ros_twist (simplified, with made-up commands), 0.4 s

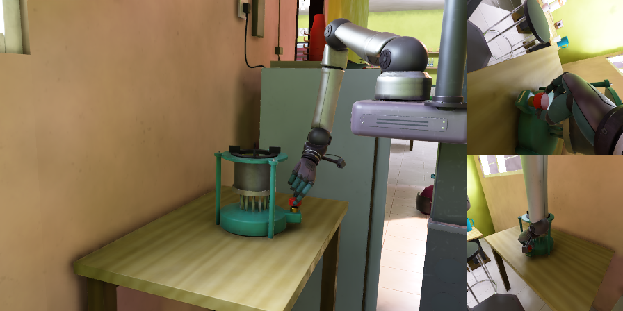R 360 -61 93, 39 23 -89, -44 90 4, 21, tips 15 21 124, 15 70 125, 6 45 63, -10 42 56, -22 42 51. Base. Camera -120 1161 470, 50 -85 -18, -86 -51 2

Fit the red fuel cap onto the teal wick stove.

twist: {linear: {x: 0.002, y: 0.004, z: -0.026}, angular: {x: -0.02, y: -0.02, z: 0.00}}
gripper: {position: 0.006}
thumb: {thumb_x: 0.000, thumb_y: 0.000, thumb_z: 0.000}
index: {index_x: 0.000, index_y: 0.000, index_z: 0.000}
middle: {middle_x: 0.000, middle_y: 0.000, middle_z: 0.000}
ring: {ring_x: 0.000, ring_y: 0.000, ring_z: 0.000}
little: {little_x: 0.000, little_y: 0.000, little_z: 0.000}
cmd_vel: {linear: {x: 0.000, y: 0.000}, angular: {z: 0.000}}
